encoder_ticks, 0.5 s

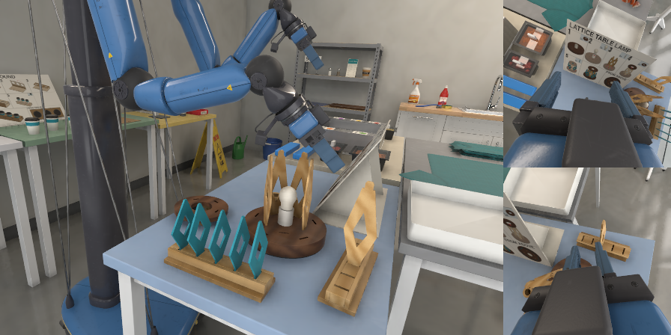R joints 11 9 97 15 -64 -21, 636 -270 238, 69 11 -71, 15 -99 0, 31. L joints -2 18 128 0 -105 0, 581 200 436, 65 -2 -76, -3 -100 0, 94. Torso joints 793. Camera 580 -894 409, -17 94 -31, 98 20 7
2174,2153,3149,2221,1317,1811,31,2028,2251,3503,2048,854,2050,94,793

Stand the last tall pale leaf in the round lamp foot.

2088,2201,3069,1898,1379,2253,31,2028,2251,3504,2049,854,2050,94,793
